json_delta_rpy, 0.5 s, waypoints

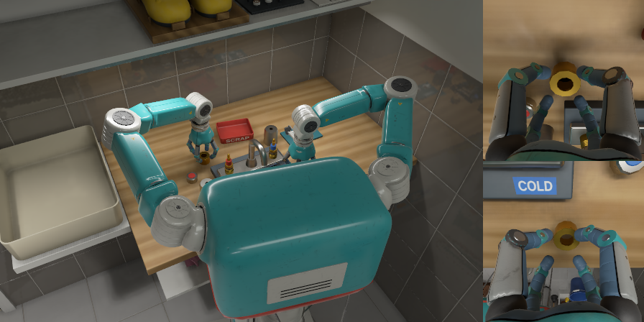R 330 -152 882, 0 -1 -100, -53 -85 0, 42, tips 0 -27 123, 27 0 123, 0 28 123, -28 0 123. L 505 144 858, 0 0 -100, 85 -53 0, 47, tips 0 31 123, 30 0 123, 0 -29 123, -30 0 123. Base. Camera -542 255 1857, 69 -17 -70, -24 -97 0

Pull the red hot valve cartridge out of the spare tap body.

{"right": {"position": {"x": 22.0, "y": 74.0, "z": 132.1}, "rotation": {"roll": 0.0, "pitch": 0.1, "yaw": -0.4}, "grip": 0.35, "thumb": {"thumb_x": 0.0, "thumb_y": -0.9, "thumb_z": 0.0}, "index": {"index_x": 0.8, "index_y": 0.0, "index_z": 0.0}, "middle": {"middle_x": 0.0, "middle_y": 1.1, "middle_z": 0.1}, "ring": {"ring_x": -0.2, "ring_y": 0.0, "ring_z": 0.0}}, "left": {"position": {"x": -61.9, "y": 38.6, "z": 65.8}, "rotation": {"roll": 0.0, "pitch": 0.1, "yaw": 0.0}, "grip": 0.43, "thumb": {"thumb_x": 0.0, "thumb_y": 2.8, "thumb_z": 0.0}, "index": {"index_x": 4.0, "index_y": 0.0, "index_z": -0.1}, "middle": {"middle_x": 0.0, "middle_y": -4.5, "middle_z": -0.1}, "ring": {"ring_x": -3.7, "ring_y": 0.0, "ring_z": 0.0}}}
